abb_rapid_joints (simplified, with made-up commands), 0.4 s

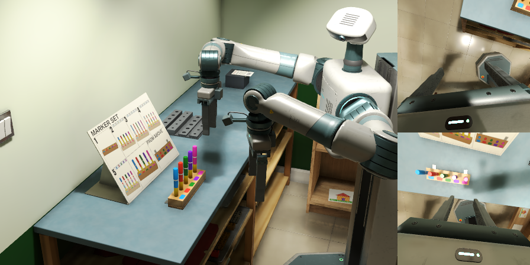R joints 99 20 -81 102 -80 100 -72, 549 -27 1035, 0 0 -100, -40 -92 0, 60. L joints 143 74 -123 117 110 -100 41, 445 453 1082, 0 0 -100, 0 -100 0, 128. Torso joints 650. Base. Camera 655 1699 1836, -3 -90 -43, -100 4 0
T_ROB_R: MoveAbsJ [98.5,19.9,-80.9,102.5,-79.6,99.7,-72.5], v10, fine, tool0;
T_ROB_R: g_MoveTo 60.4;
T_ROB_L: MoveAbsJ [143.1,73.8,-123.2,116.9,110.2,-100.2,40.8], v10, fine, tool0;
T_ROB_L: g_MoveTo 128.0;
Set_torso [650.4];
Set_base [0.0,0.0,0.0];

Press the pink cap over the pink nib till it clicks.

Stop;
